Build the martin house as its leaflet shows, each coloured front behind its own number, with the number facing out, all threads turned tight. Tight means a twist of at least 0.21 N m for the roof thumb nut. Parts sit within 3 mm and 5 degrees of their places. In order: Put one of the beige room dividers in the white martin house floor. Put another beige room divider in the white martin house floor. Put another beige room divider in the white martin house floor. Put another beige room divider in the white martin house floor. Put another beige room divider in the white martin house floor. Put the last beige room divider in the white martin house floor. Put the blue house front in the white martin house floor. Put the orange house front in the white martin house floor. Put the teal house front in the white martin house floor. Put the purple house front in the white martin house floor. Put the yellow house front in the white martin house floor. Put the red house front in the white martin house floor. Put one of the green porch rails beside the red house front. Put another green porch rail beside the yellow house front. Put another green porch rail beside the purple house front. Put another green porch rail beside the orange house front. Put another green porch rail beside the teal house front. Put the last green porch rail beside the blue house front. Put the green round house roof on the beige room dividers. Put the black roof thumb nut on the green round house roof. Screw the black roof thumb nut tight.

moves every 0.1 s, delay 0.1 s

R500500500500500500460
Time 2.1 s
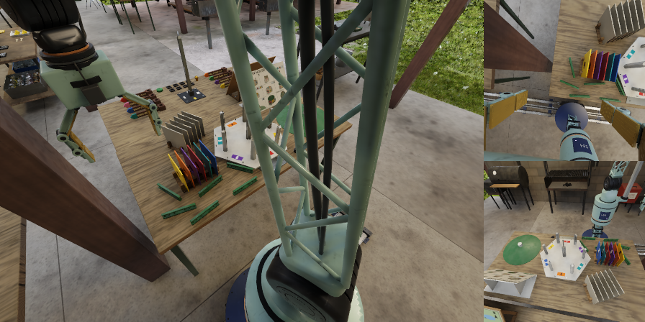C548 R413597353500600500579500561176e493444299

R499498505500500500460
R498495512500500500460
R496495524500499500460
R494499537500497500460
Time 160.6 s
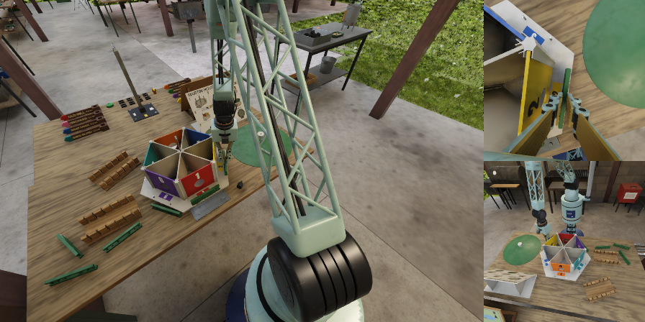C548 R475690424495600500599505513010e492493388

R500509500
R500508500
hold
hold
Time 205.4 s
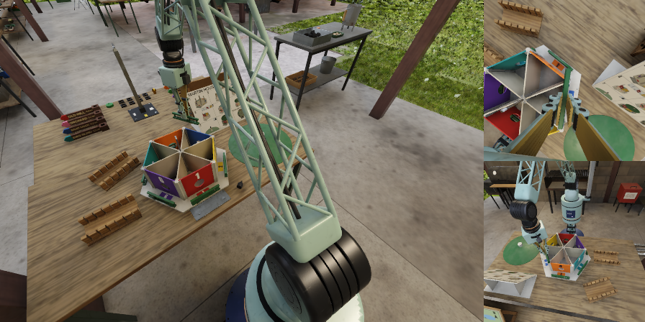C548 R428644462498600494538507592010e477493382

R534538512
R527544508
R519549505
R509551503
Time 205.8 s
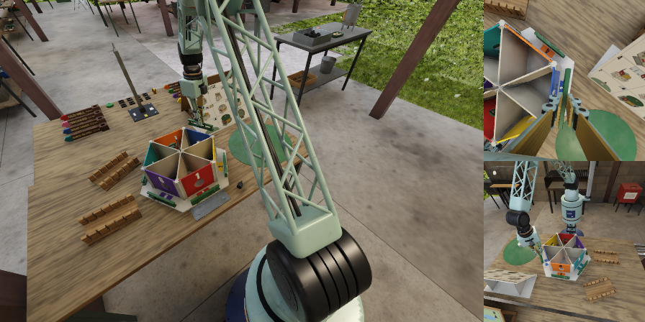C548 R441659466498600494538507592010e480499389

R503549502
R498540501
R496530500
R495521500
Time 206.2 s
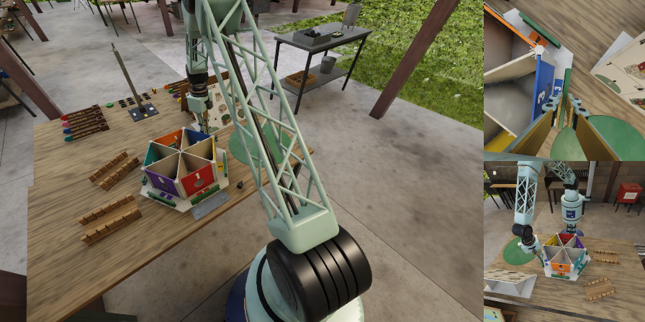C548 R444680467499600494538506592010e478511397

R496516500
R498508500
R499503500
hold
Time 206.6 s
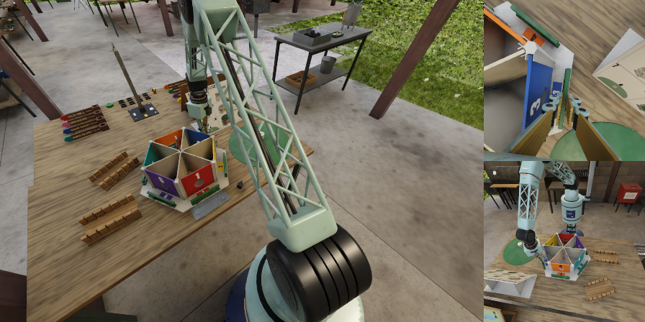C548 R442687468499600495538505592010e476515399

hold
hold
R500502499
R501505499
R501507499
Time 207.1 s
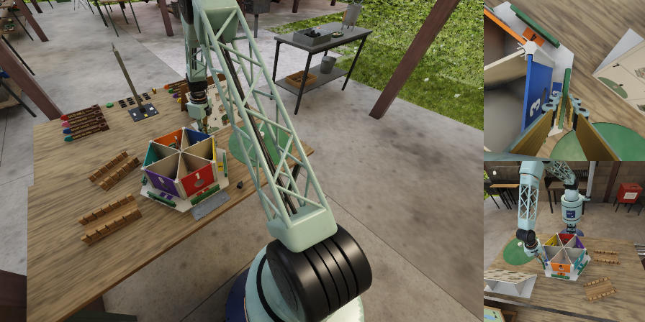C548 R442688467498600495538505592010e476516400

R500506500
R499507500
R500509500501500500500
R500510500
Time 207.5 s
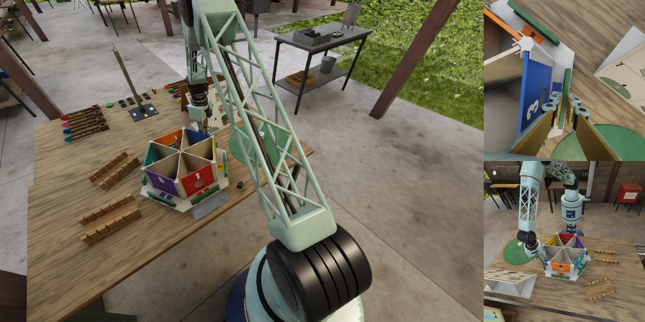C548 R442691467499600495538506592010e475518401

R500508500
hold
R500501500
hold
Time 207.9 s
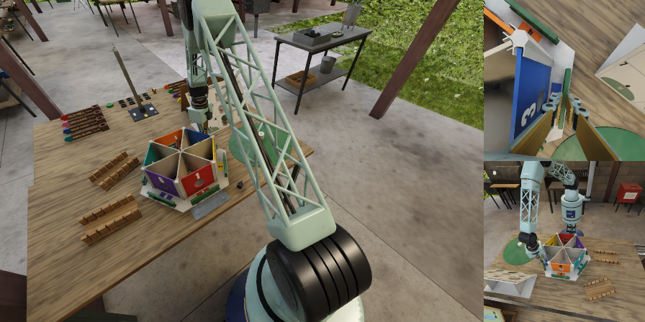C548 R442694467499600495538505592010e475519402

hold
R500501500500500500510
R500501500500500500509
hold
hold
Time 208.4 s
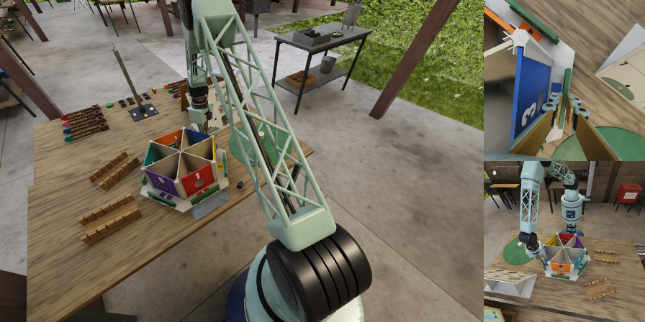C548 R442694467499600496538505592010e475519401

hold
hold
R500495500
R500487500
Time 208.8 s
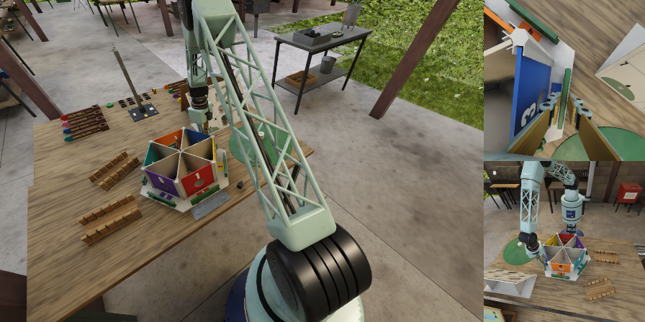C548 R442694467499600496538505592019e475519401

R505479500500501500500
R514474500500502500500
R526475501500503500500
R538479503500505500500
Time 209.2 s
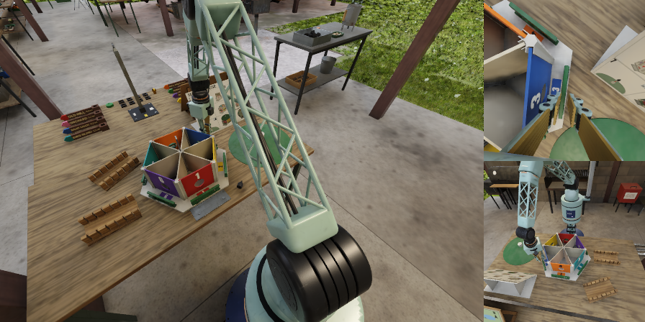C548 R446684467498600496540504591019e478513399

R546485505500507499500
R549489507500508499500
R548493509500509499500
R548495511500510499500
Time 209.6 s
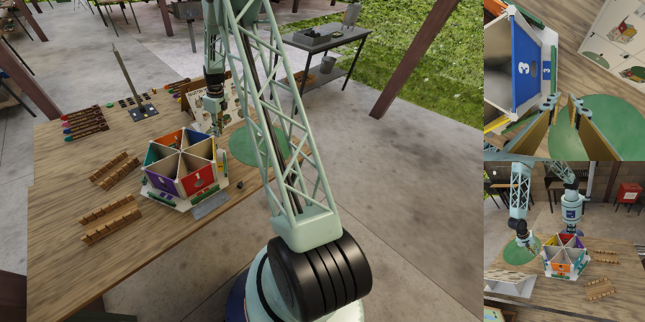C548 R466678470498600498550503586019e490505398

R548496511500510499500
R548497511500510498500
R548499511500510498500
R547499512501510498500
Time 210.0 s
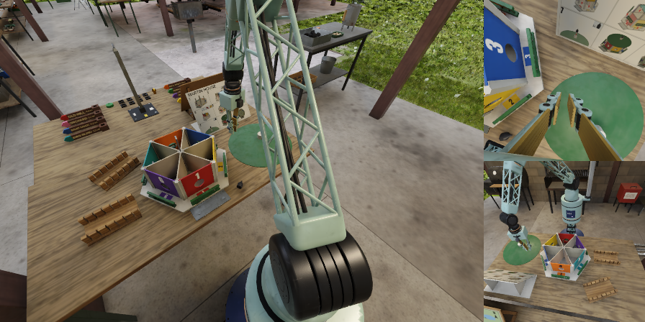C548 R488676474498600498563503578019e504503400

R548499512501510498500
R548499510501510498500
R548501509501509498500
R546502507501508498500
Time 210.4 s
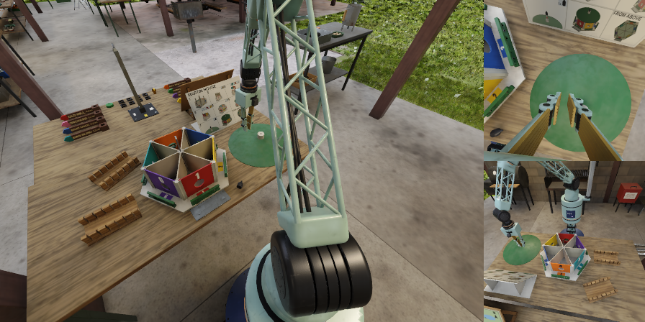C548 R509676479499600499574502567019e517503402

R541504505501506499540
R533505502501504499540
R523506500500502498540
R513506500500501498530
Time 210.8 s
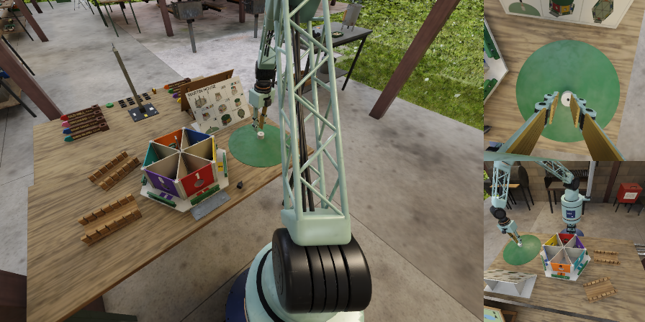C548 R526678481499600500579501561039e528504404

R506504500
hold
R500500500
hold
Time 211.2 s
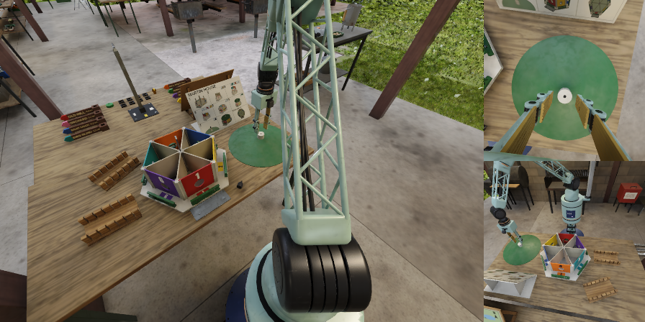C548 R528679481500600500580500560062e530505405

hold
hold
R501508499
R503516499500499500500
R502523500
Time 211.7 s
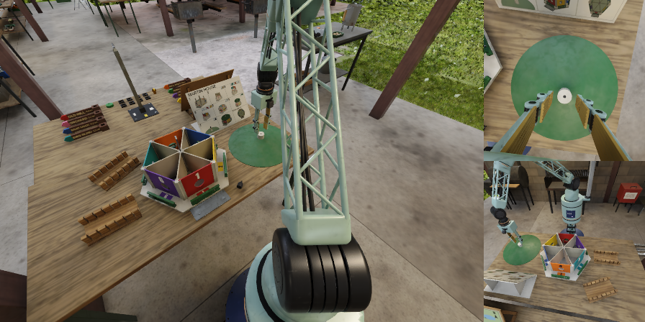C548 R528681481500600500580500560062e530506405

R501523499
R500518500
R500511500
hold
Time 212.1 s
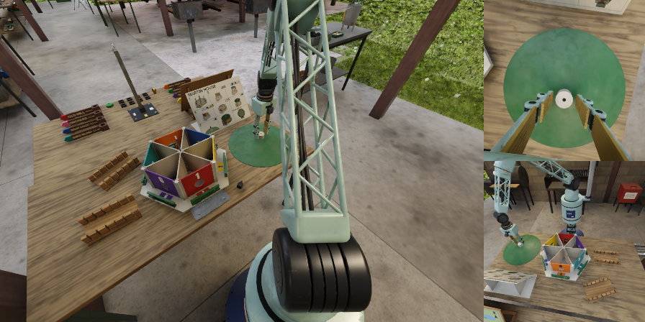C548 R529690481500600500579500561062e530512409

hold
hold
R500500500500500500460
R500501500500500500460
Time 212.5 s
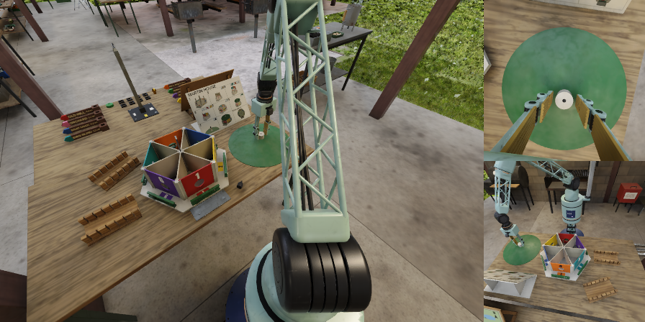C548 R529691481500600500579500561062e530512410

R500500500500500500460
R500500500500500500460
R500500500500500500490
R500500500500500500490
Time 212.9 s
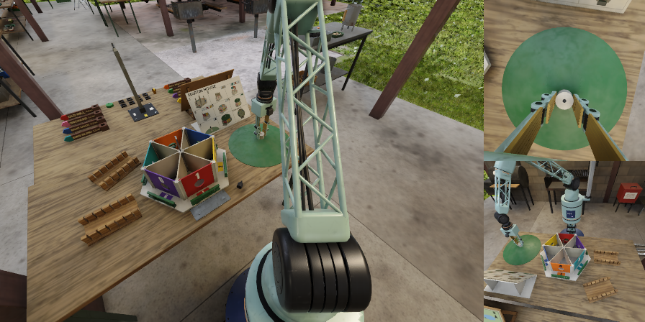C548 R529691481500600500579500561043e530512410

R500500500500500500490
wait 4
R500492500
R500483500
R499470500
R498460499
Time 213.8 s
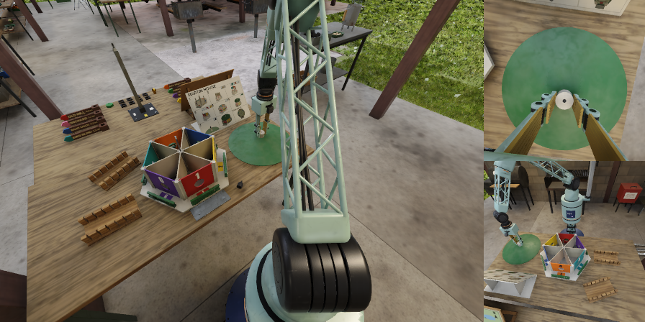C548 R529687480500600500579500561043e530510408

R496452497
R493450495
R489451492
R485452491
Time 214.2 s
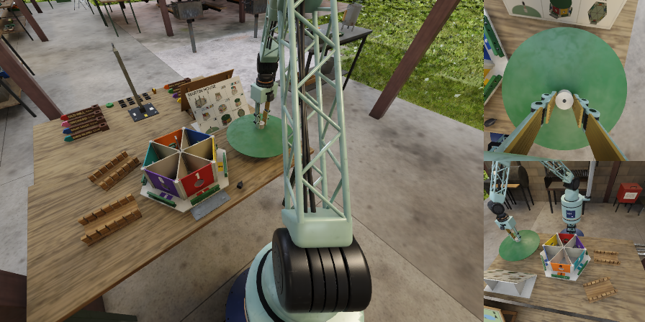C548 R527667479500600500579500561043e529498399

R482454489
R480456487
R476458485
R474460484
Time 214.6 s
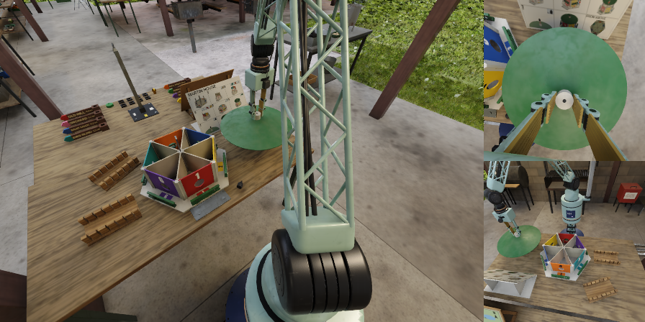C548 R518647473500600500579499561043e525485387

R471463482
R469466481
R466468480
R465471479
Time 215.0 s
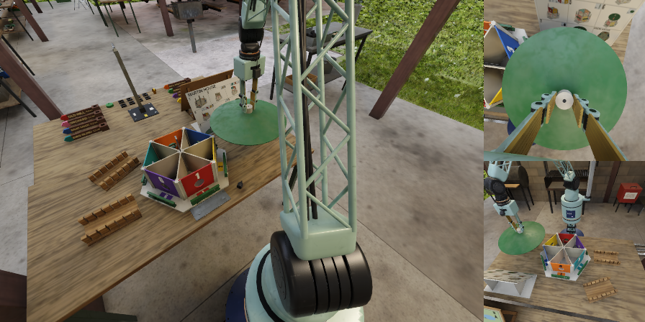C548 R505632465501600501579499561043e519474375

R463474478
R462476478
R461479478
R460482477
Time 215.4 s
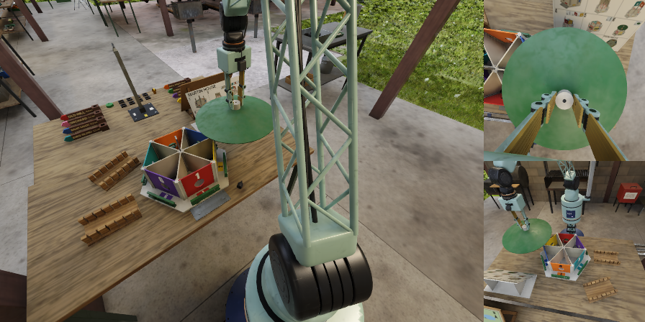C548 R489621456501600501579499561043e512467364

R458484476
R458486475
R457489476
R457491476
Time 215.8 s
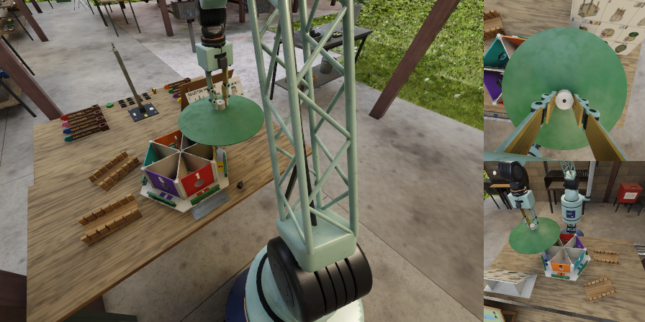C548 R471615445501600501579499561043e504463355

R457494476
R457496476
R457498475
R457499475
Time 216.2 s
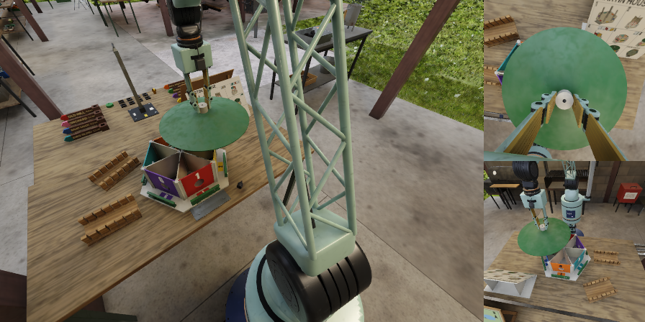C548 R452613434501600500579499561043e496461348

R457502476
R458504477
R461506479
R466507481
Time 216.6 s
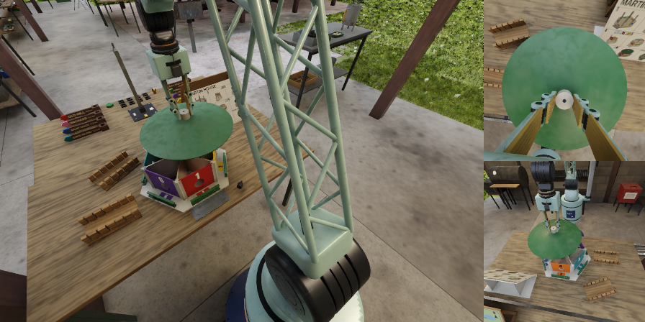C548 R434614424501600500579499561043e487461344

R473509485
R480509489
R488506493
R493503496
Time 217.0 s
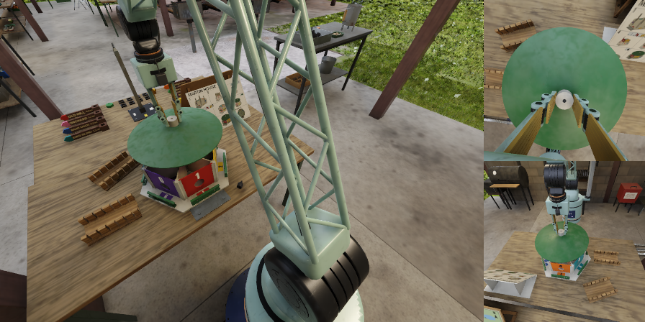C548 R423619418501600500579499561043e480463342

R497501499
hold
hold
R500498500
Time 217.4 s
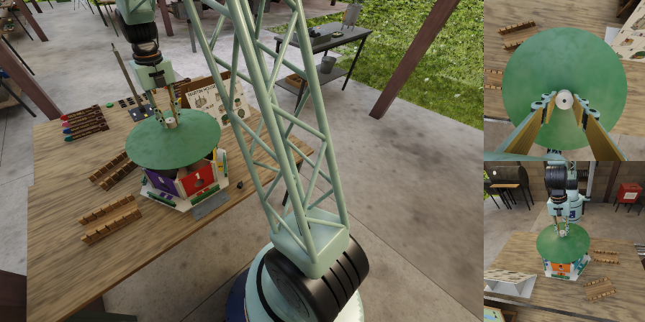C548 R421620417500600500579500561043e479464343

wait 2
R500500500
R500503499
R500504499
R500504500
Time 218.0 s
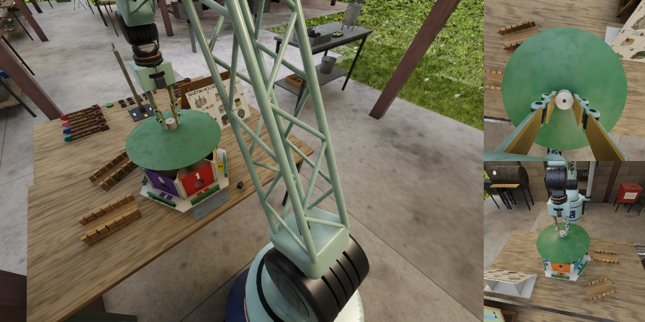C548 R421621417500600500579500561043e478464343

R500505500
R500508500
R500514499
R500520500
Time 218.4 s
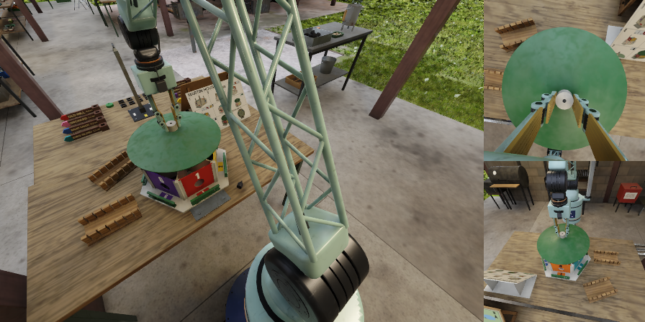C548 R421625417500600500579500561043e477465345

R500526500
R500530500
R501530500
R501524499
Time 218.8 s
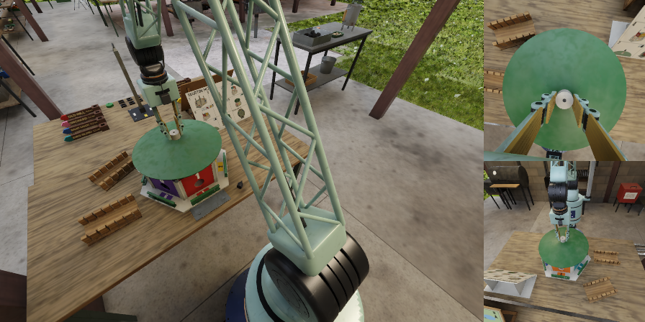C548 R421638417500600500579500561043e473470349

R500517499
R500512500
R500508500
R500505500
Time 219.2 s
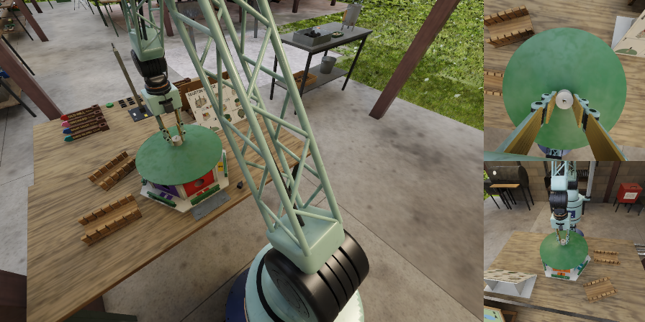C548 R421646417500600500579500561043e470474354

R500504500
hold
hold
R500499500
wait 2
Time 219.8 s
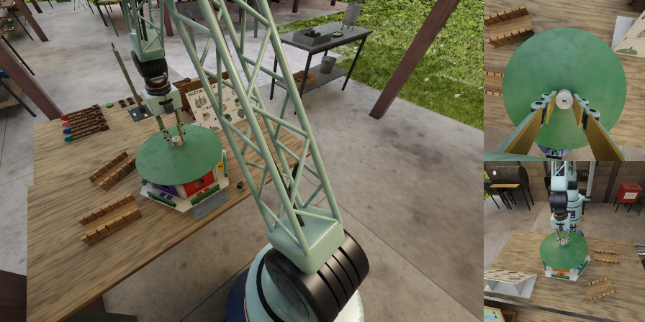C548 R421646417500600500579500561043e470474354

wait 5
R500500500500500500513
hold
hold
hold
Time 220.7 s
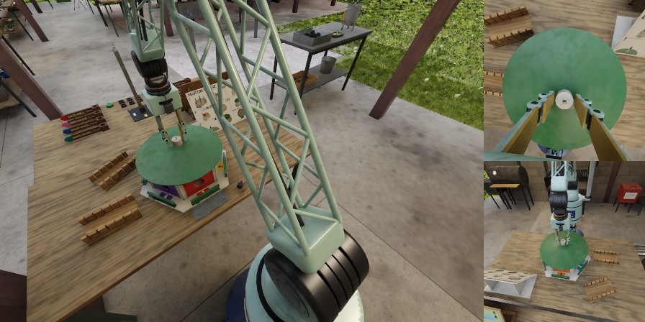C548 R421646417500600500579500561056e470474354

R500499500
R500493500
R501485499
R504474495499502499500
R509469491497504498500
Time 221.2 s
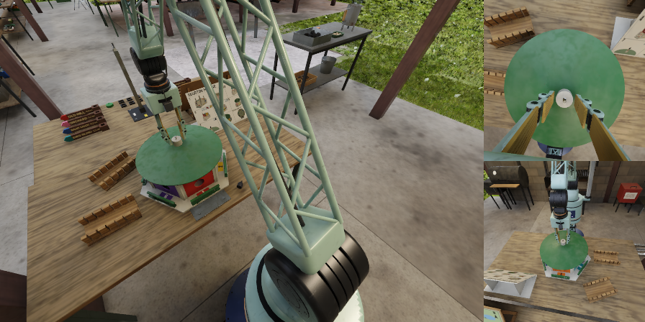C548 R421642417500600500579500561056e471472352

R520472485495507497500
R531481482493509496490
R538490482492511495500
R540498485490513494500
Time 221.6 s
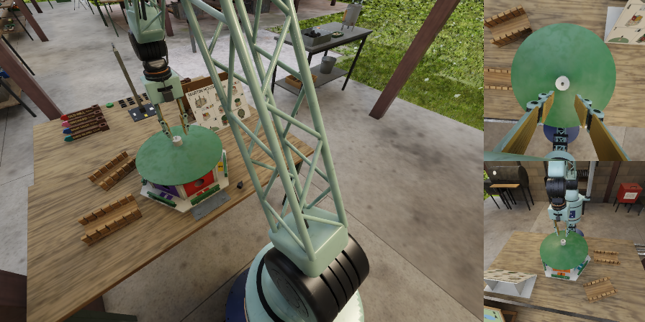C548 R431630410504600493586501551056e480465346

R541504487489513494500
R540508490489513494500
R539511490488513495500
R538514492488514496500
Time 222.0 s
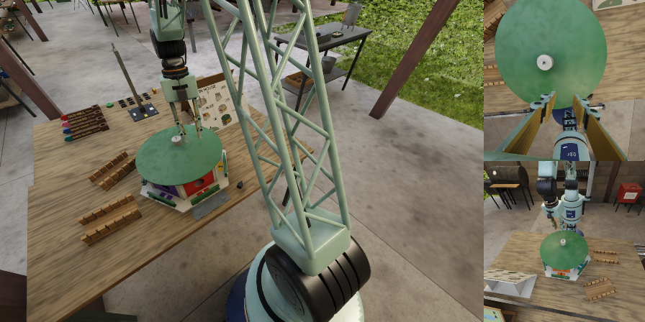C548 R447631405507598480594501535046e485465351

R537517493488514496500
R536518493489513496500
R535521495489513497500
R535522494489513498500
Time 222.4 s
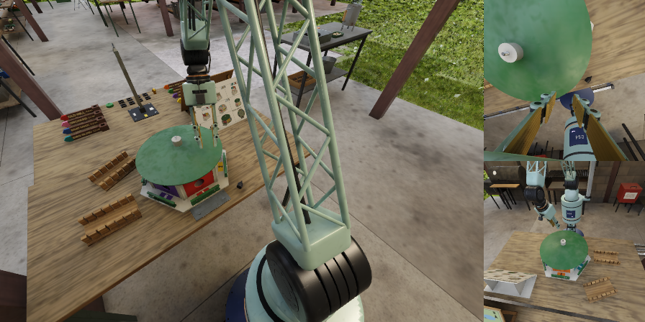C548 R463638402505593463599501515046e492471362

R534526496489512499500
R533528496490512499500
R532532498491512500500
R531534498491511500500
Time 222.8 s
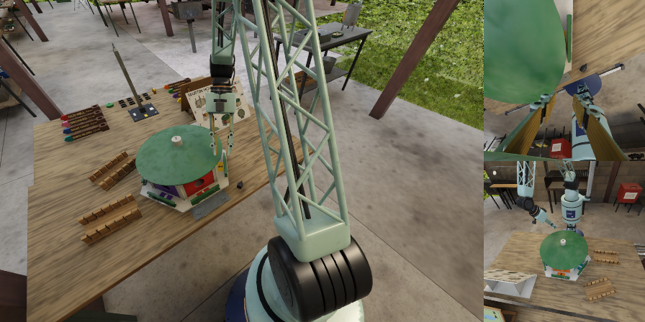C548 R478649400497585448600501495046e501481379

R530538499492510500500
R527542501493510501500
R524545503494509501500
R520547506495507501500
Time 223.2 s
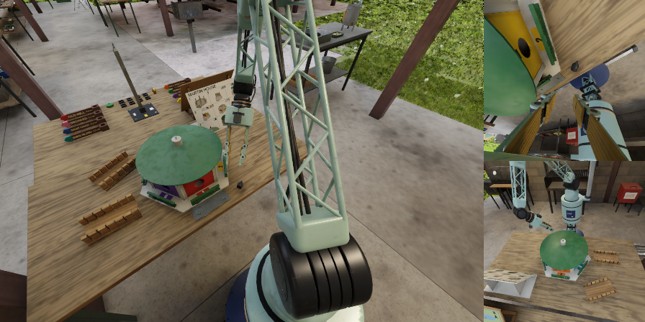C548 R491666400486577438598501478046e512497397

R516547507496506501500
R513545509497506500500
R509537509499504500500
R506528508501502500500
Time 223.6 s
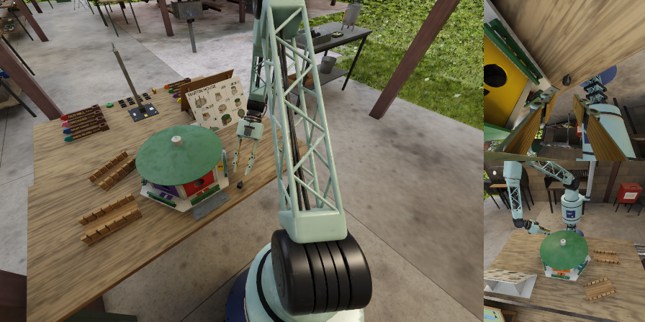C548 R499687402477570433595500468046e522518413

R504519506
R502513504
R500507502
hold
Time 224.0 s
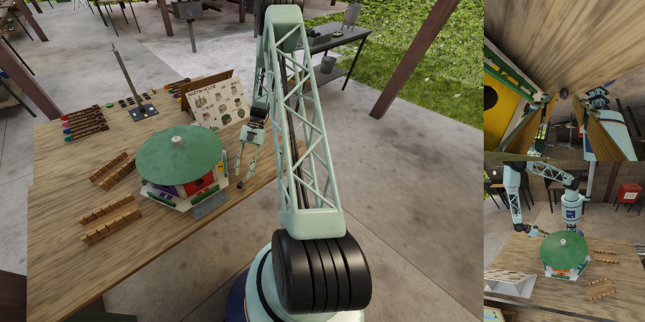C548 R501696405475570433594500466046e524527418

hold
hold
R500500500500500500500
hold
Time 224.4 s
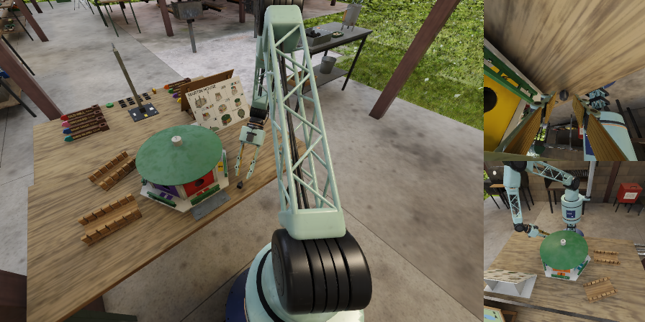C548 R500697405476571434594500466046e524527418

hold
R500501499
R498505494
R496509489
R494514485
R494516484500499499500
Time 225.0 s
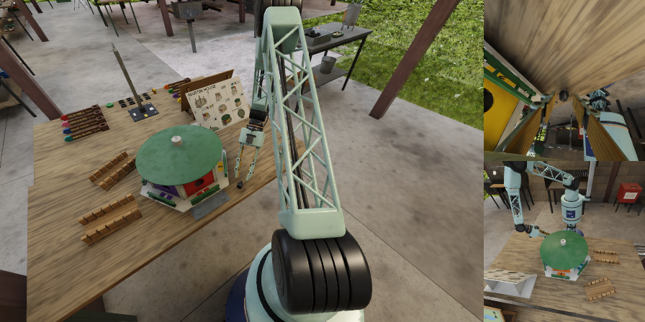C548 R500699403476571434594500466046e523528418

R495513487
R497507492500500500500
R499503497
hold
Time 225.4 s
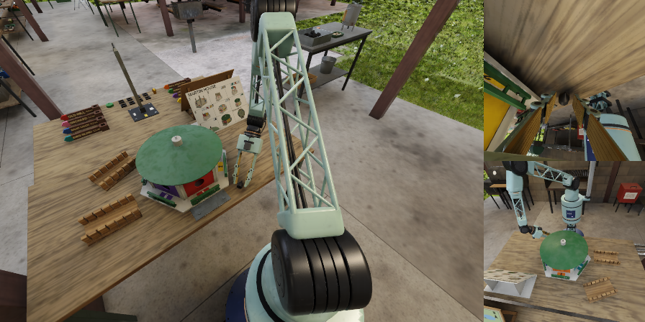C548 R498704397477571433594499467046e520532420

hold
R500499500500500500460
R500500500500500500460
R500500500500500500460
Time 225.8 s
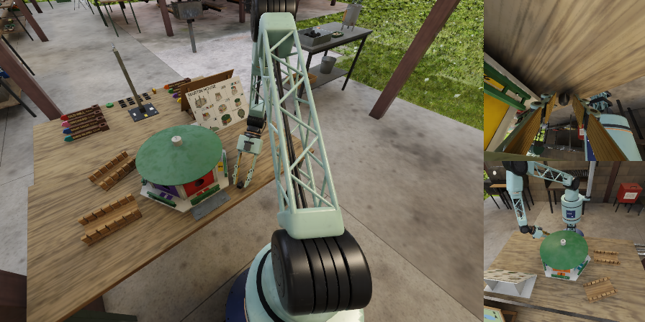C548 R497704397476571433594500466043e520532420

R500500500500500500462
hold
hold
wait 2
R500491500501500500500
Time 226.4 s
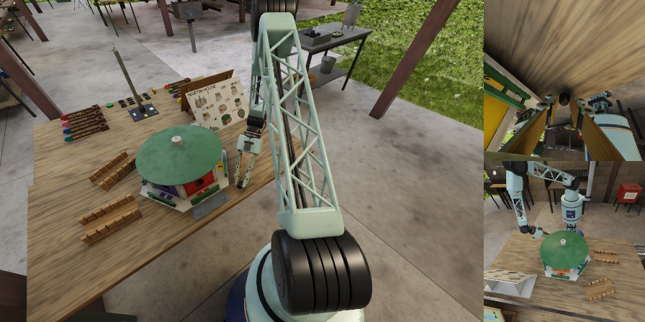C548 R497705397476571433594500466028e520532420

R500479500502500499500
R498466501505500498500
R496458501506500498500
R493453501507499497500
